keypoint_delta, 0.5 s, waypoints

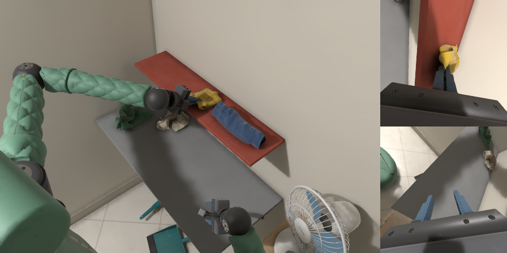R 70 1006 522, -35 76 55, 2 -58 82, 49. L 20 819 935, 68 51 53, 40 -86 32, 3. Base. Camera 1164, 0 72 69, 100 0 0

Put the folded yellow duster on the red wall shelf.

R500500500 L496506497499503499502496502 B500500500
